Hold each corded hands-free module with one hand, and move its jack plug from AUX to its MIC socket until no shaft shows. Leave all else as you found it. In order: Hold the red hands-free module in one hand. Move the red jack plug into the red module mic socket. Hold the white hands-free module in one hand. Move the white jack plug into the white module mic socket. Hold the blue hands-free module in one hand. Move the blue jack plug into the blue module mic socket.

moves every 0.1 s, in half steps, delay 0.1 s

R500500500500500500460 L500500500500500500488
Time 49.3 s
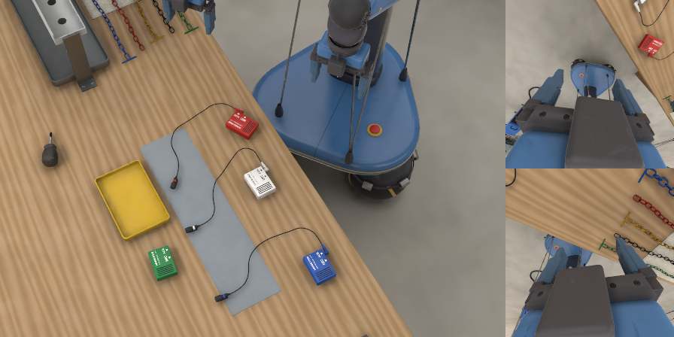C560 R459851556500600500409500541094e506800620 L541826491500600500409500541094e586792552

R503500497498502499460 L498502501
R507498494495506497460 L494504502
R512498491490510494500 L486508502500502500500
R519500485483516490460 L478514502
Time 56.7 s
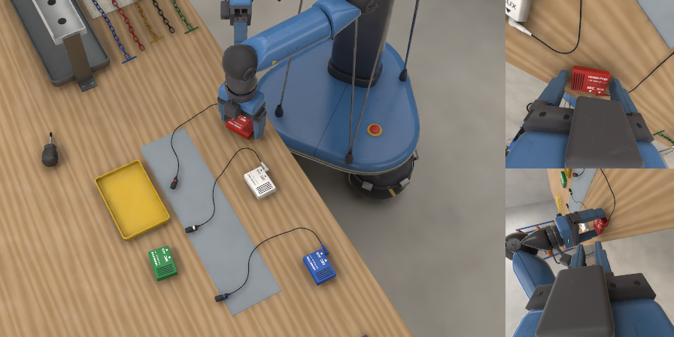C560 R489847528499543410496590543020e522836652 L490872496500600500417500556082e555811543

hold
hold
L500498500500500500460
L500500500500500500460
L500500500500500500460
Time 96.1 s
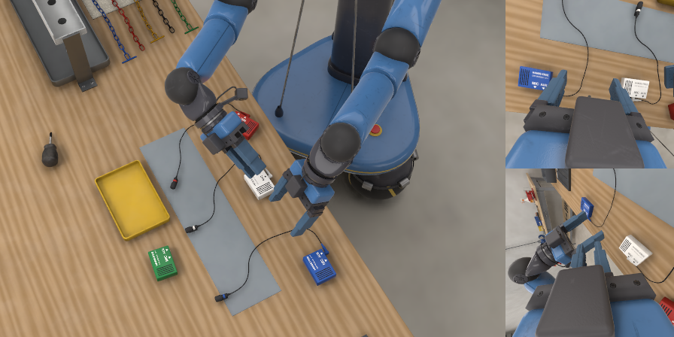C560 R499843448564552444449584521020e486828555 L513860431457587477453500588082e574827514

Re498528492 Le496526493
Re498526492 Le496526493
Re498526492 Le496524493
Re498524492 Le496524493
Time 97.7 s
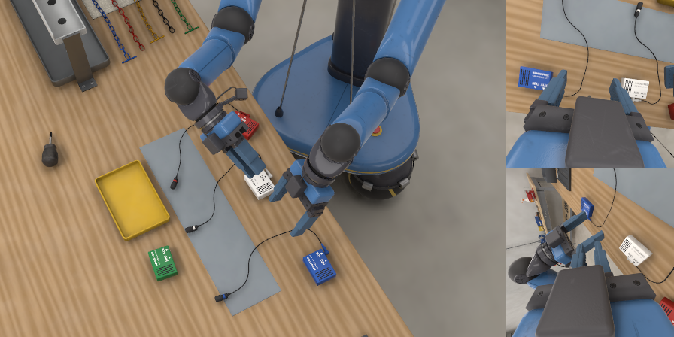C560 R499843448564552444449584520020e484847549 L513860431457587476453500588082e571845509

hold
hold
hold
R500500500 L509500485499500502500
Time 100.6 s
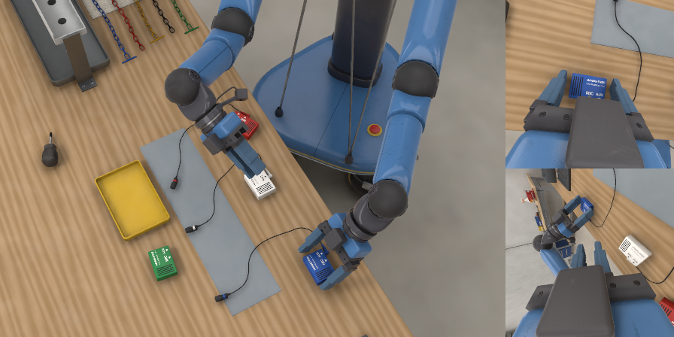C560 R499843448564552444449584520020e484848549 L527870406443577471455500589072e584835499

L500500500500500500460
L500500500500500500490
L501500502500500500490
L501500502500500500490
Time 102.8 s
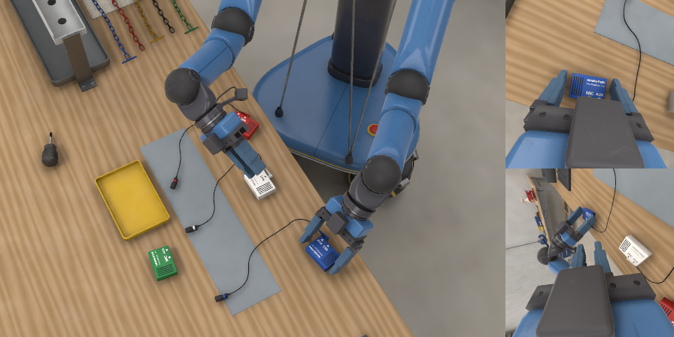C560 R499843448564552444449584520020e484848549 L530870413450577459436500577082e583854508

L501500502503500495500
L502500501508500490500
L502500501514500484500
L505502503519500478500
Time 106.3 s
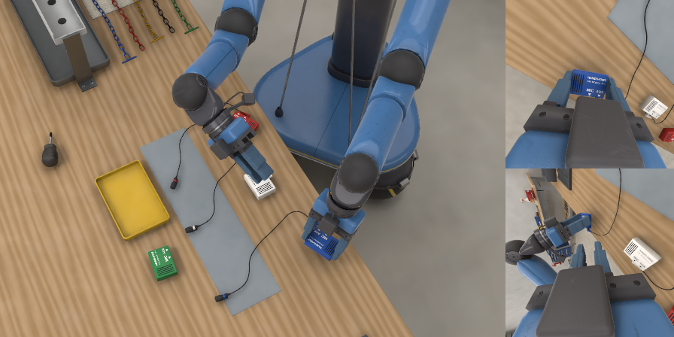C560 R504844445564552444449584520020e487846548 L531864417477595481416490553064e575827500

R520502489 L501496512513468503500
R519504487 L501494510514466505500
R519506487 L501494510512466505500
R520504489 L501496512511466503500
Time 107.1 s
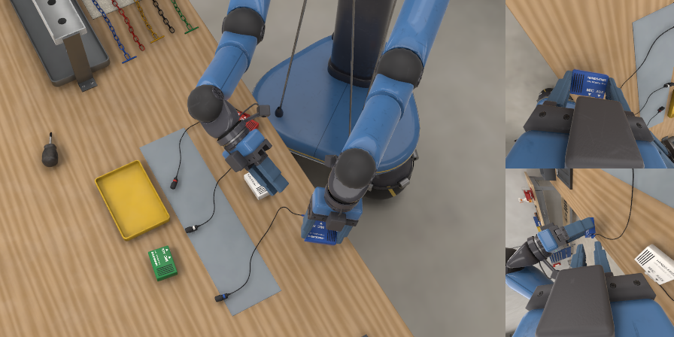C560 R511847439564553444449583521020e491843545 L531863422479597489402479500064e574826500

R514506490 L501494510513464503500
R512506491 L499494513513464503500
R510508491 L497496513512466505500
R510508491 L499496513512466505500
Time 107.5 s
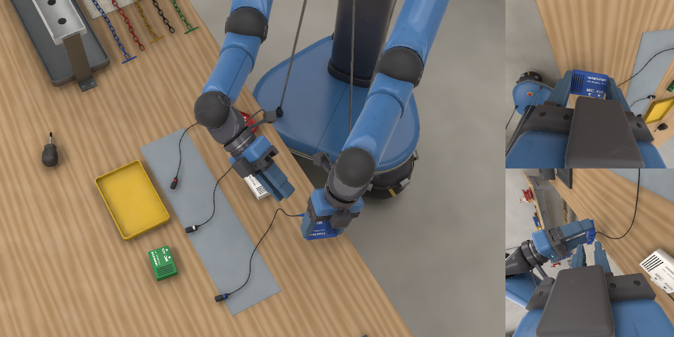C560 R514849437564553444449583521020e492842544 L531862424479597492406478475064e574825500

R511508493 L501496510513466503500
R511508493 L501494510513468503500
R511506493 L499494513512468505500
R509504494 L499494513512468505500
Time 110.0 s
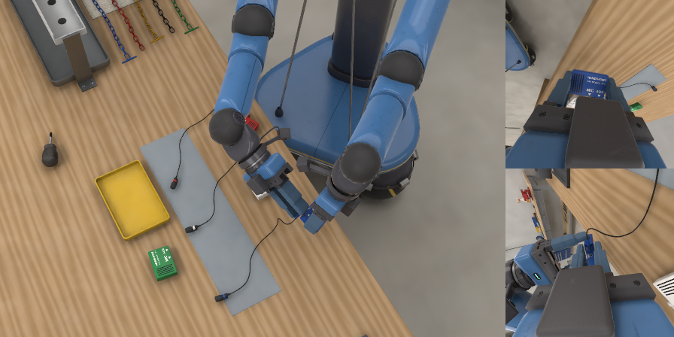C560 R521855431564553444449583521020e496837541 L531860431474597501443485419064e575828500

hold
R500500500
R500500500499500498480
hold
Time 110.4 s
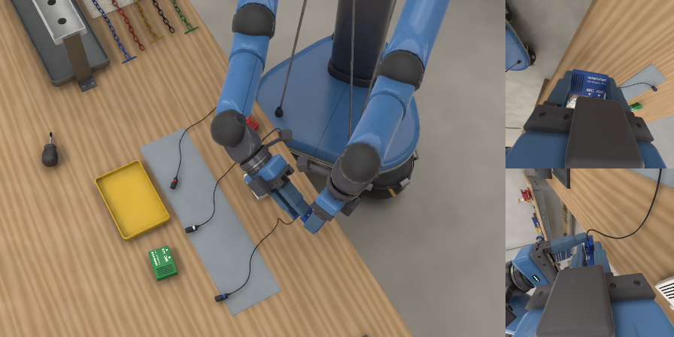C560 R522855430564553444449583521020e497836541 L531860431474597501443485419064e575828500

hold
hold
hold
hold
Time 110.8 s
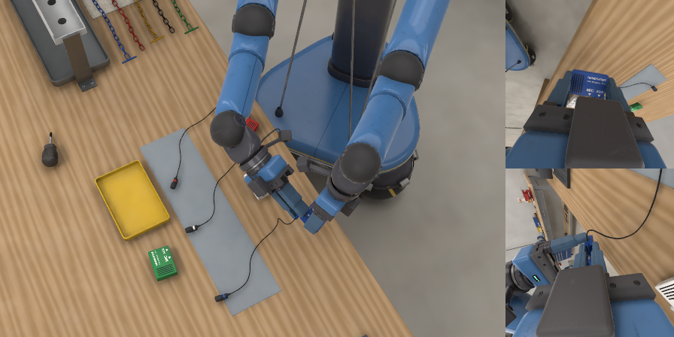C560 R522855430564552444450584520007e497836541 L531860431474597501443485419064e575828500

hold
hold
R497496503
R493494506
R490490511 L502498499
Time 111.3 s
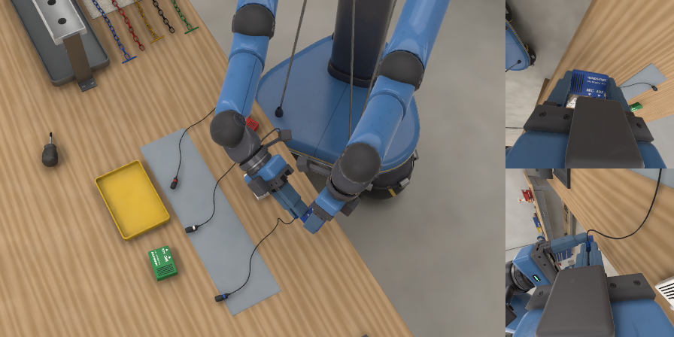C560 R521855431564552444449584520007e496837541 L530860431473596501442485420064e575828500

R487488514
R483484515 L507500496498496499500
R484484517
R487486522
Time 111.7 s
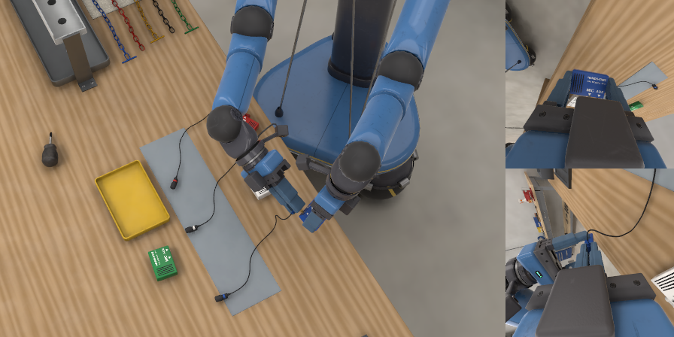C560 R519853433564552444450584520007e496839542 L530860431474596500443485420064e575829501

R496490524
R497490528
R497490528
R500496516
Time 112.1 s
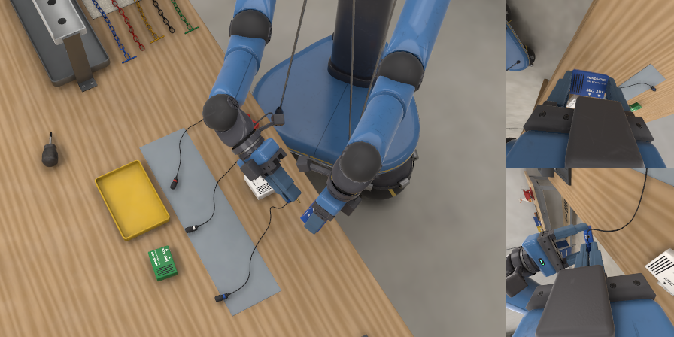C560 R518851438564552444449584521007e495845545 L531860431474597500443485419064e575829500

hold
hold
hold
hold
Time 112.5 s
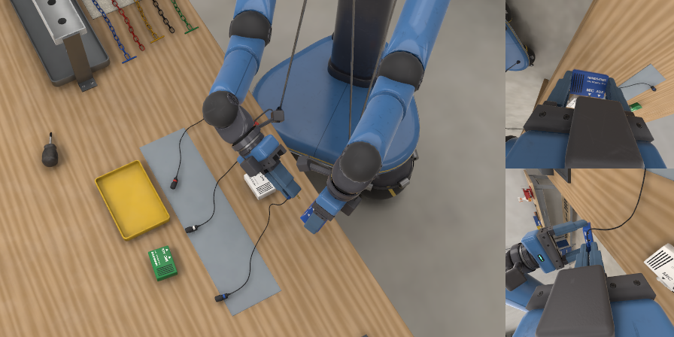C560 R518851439564552444449584520007e495847546 L531860431474597500443485419064e575829500

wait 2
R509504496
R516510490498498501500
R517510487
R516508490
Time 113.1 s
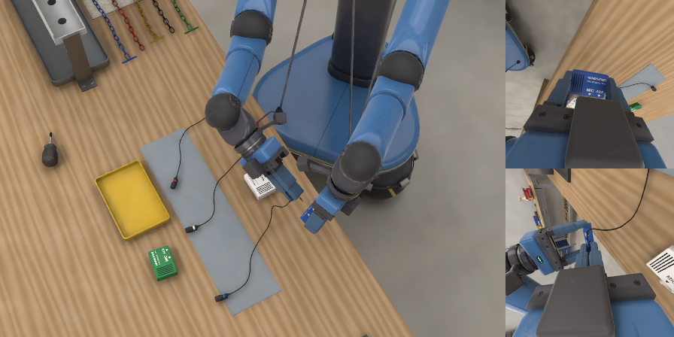C560 R520852438565552444449584519007e496846545 L531860431474597500443485419064e575829501

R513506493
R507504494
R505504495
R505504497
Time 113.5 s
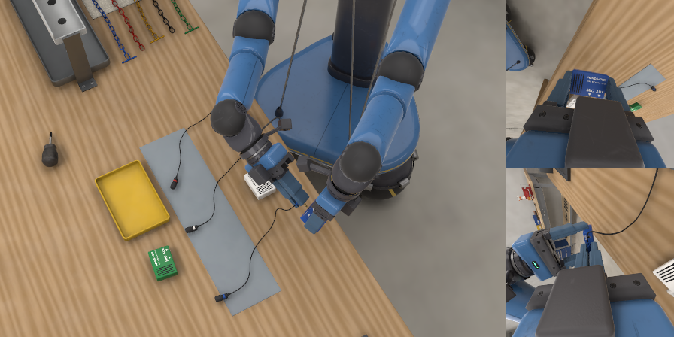C560 R522854436565552444449584519007e497845545 L531860431474597500443485419064e575829501

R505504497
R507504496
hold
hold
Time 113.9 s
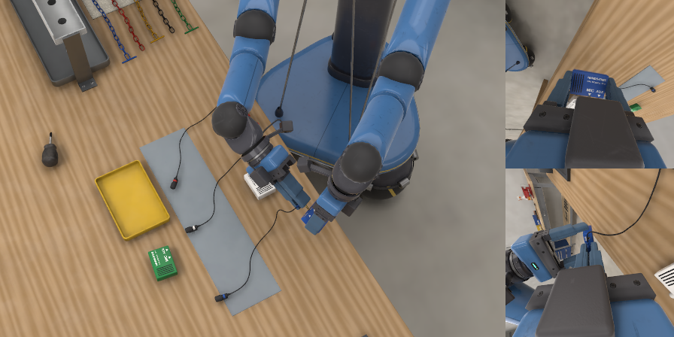C560 R523854435565552444449584519007e497844544 L531860430474597500444485419064e575829500

hold
R501500502
R497498505501498498500
R495496505505492497500
R493494506508486498500
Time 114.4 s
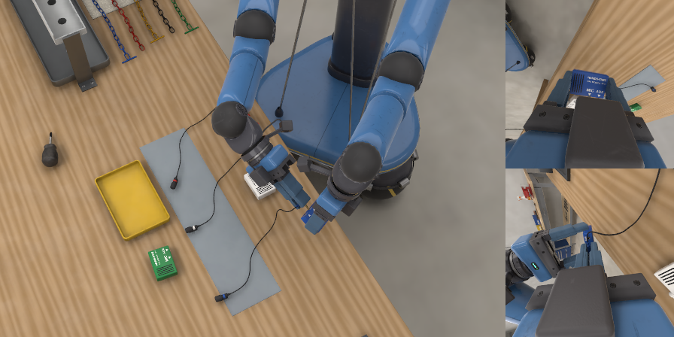C560 R523854436565552445449584519007e497844544 L531860431474597500443485419064e575829500

R493494506510484497500
R497496505509486496500
R499496502506492498500
hold
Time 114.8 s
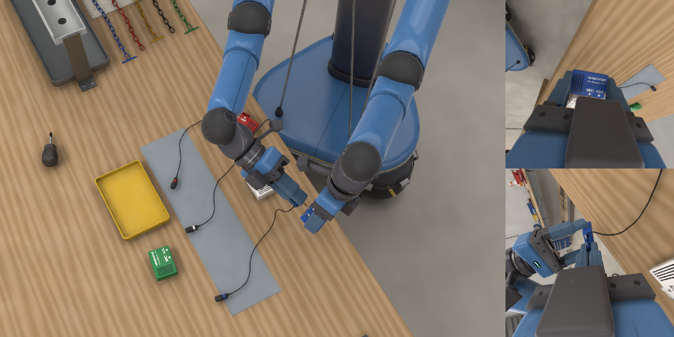C560 R522853437573553457450584519007e494830540 L531860431474597500443485419064e575829500

hold
hold
R502502499
R506504498
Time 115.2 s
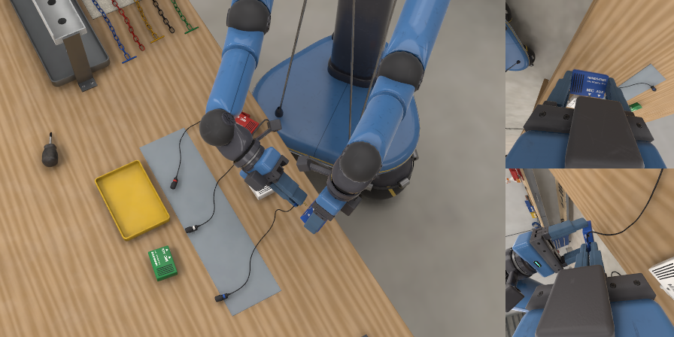C560 R521853437573554457449584520007e494830540 L531860431474597500443485419064e575829501

R507504496
R507504494
R507502496
R505502497
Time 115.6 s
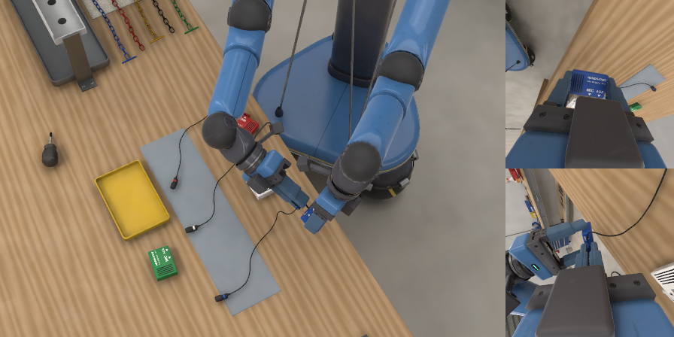C560 R523854435573554457449584520007e495828539 L531860431474597500443485419064e575829500

hold
R502502499
hold
hold
L493494506
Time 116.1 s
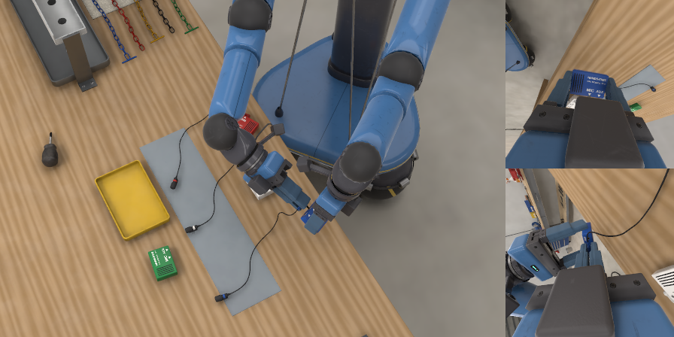C560 R523855435573554457449584520007e495827539 L531860430474597500443485419064e575829501

L490490509
L488488511
L488488511
R504502499500500500500 L487488512
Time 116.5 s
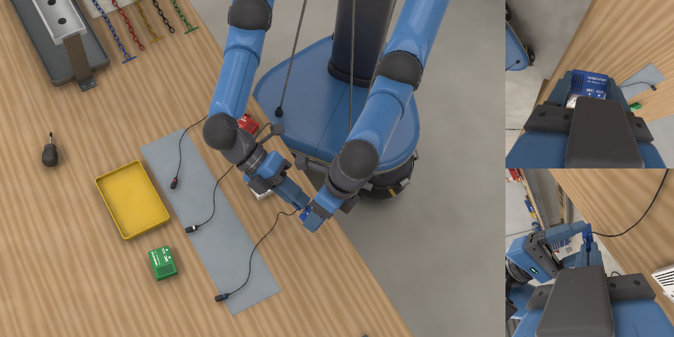C560 R523854435573554457449584520007e494827539 L530859431475597499444485419064e574829501

L485488514
hold
L492492508
R507504496
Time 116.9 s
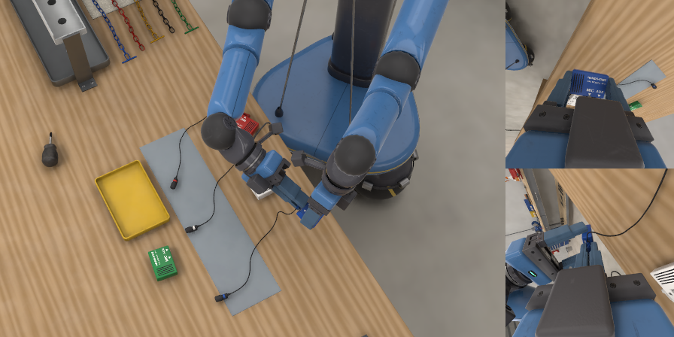C560 R522854436573554458449584520007e494826539 L529858432475597499444485418064e573830501

hold
hold
R501498502
R496494507500500500513
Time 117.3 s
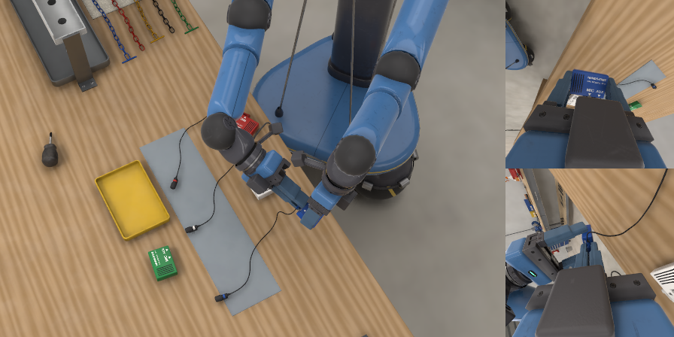C560 R522854436573554458449584520007e494826539 L529858432475597499444485418064e573830501

R495496505
R499498502
hold
hold
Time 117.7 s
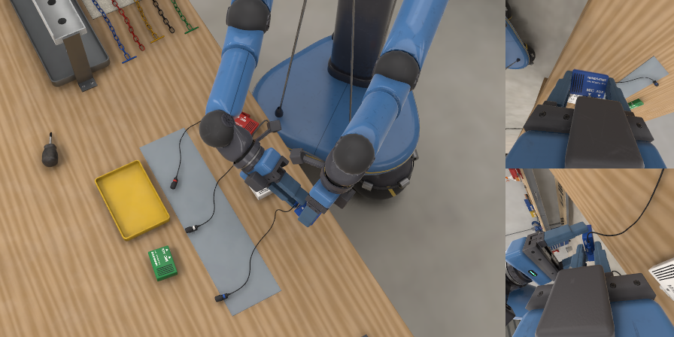C560 R522853436573554458449584520020e494828540 L528857433474597500443485419064e573829501

hold
hold
hold
R499498502
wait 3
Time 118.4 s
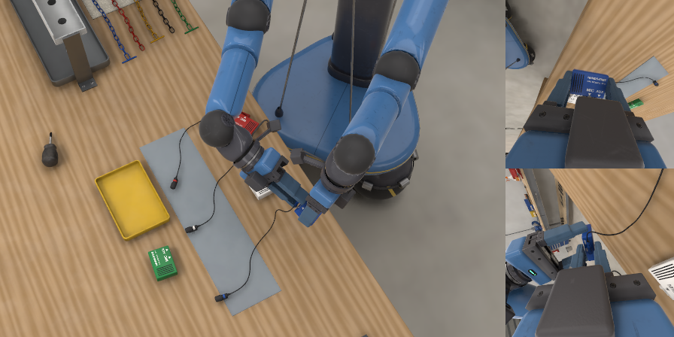C560 R521853437573554458449584520020e494829540 L528857433474597500443485419064e573829501

R500498500494508502500
R500498500491516504500
R501500502491518504500
R501498502491516504500
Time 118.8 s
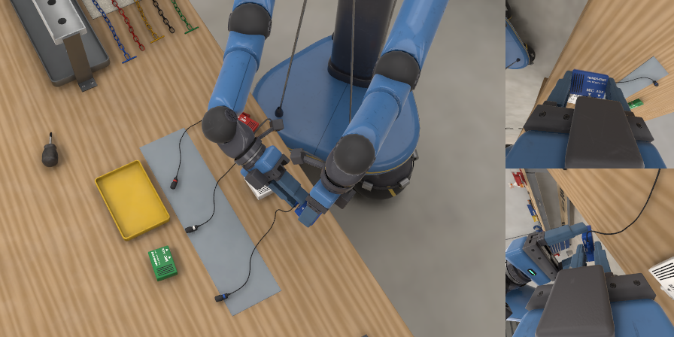C560 R521853437568553450449584520020e495841543 L528857433474597500443485419064e573829501

R501500502494510502500
hold
hold
R500498500500500500480
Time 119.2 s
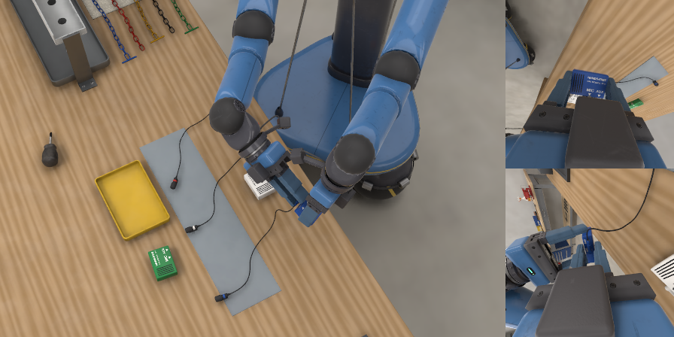C560 R521853437564552444449584520020e496846545 L528857433474597500443485419064e573829501

hold
hold
hold
hold
hold
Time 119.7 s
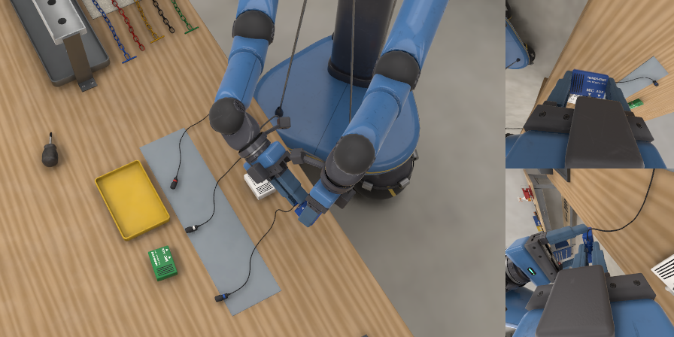C560 R521853437564552444449584520007e496845545 L528857433474597500443485419064e573829501

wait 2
R504502499
R507504496
R511506493
R511506493
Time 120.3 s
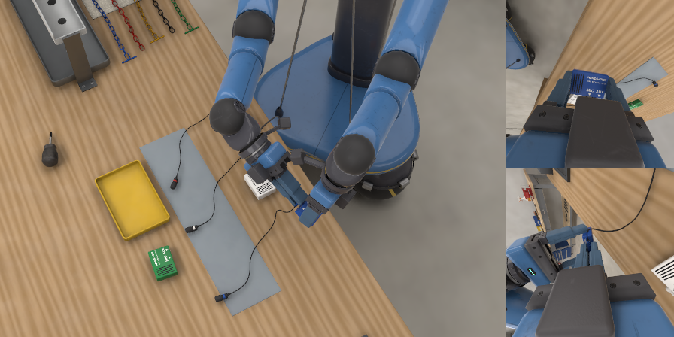C560 R522853436564552444449584520007e497845545 L528858433474597500443485419064e573830501

R509506496
hold
hold
R501498502
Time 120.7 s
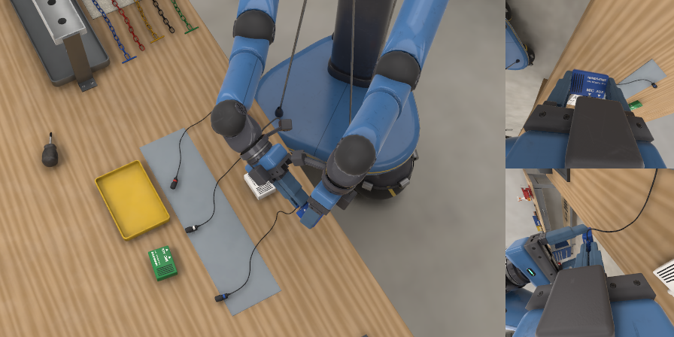C560 R522854436565552444449584520007e497845544 L529858433475597499444485419064e573830501

R496494507500500500513
R496494507
hold
hold
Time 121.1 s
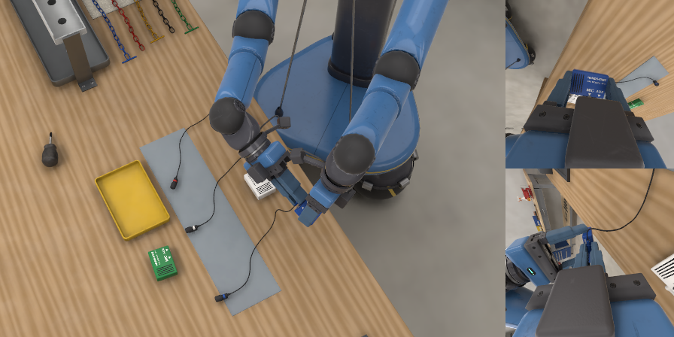C560 R521853437564552444449584520016e496846545 L528857433474597500443485419064e573829501

R500500500
hold
hold
hold
R493492506
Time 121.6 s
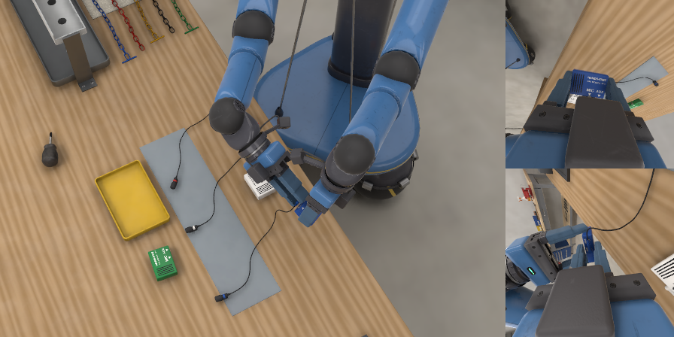C560 R521853437565552444449584520020e496846545 L528857433474597500443485419064e573829501

R483484515
R466472529 L500500500500504500500
R453462541 L499500498498508499500
R442454548 L500500494493514498500
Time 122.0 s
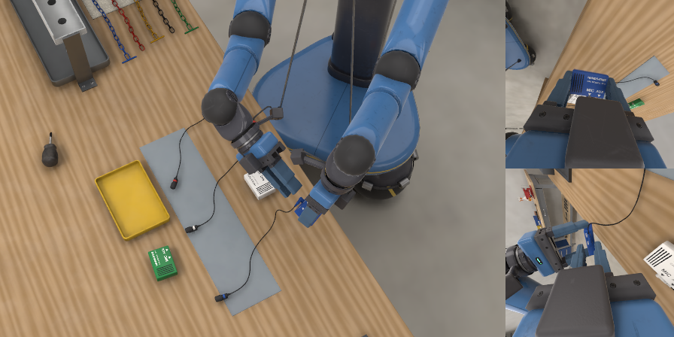C560 R516848442564552444449584520020e494848546 L528858433474597501441485420064e573829501

R441452551 L502502491491522498500
R453462541 L503502489491526498500
R470474528 L505504488489528497500
R485486514 L505506488488530495500
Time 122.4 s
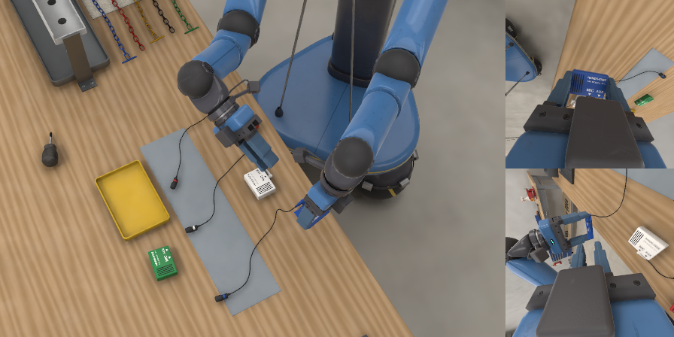C560 R505840451564552444449584520020e487850549 L528858431476597499428481433064e573827501

L503506487489532497500
L503504487487534497500
L505502486486534495500
L505504486486534495500
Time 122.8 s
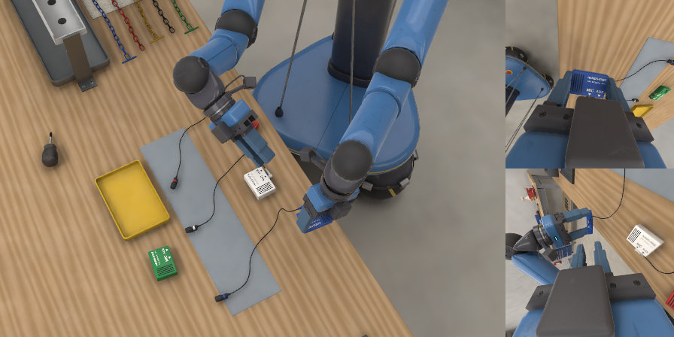C560 R504839452564552444449584520020e486850550 L529860427478597495412478458064e573826501

L503504489489534497500
L503504487489534497500
L503502487486534495500
L505504486486534495500
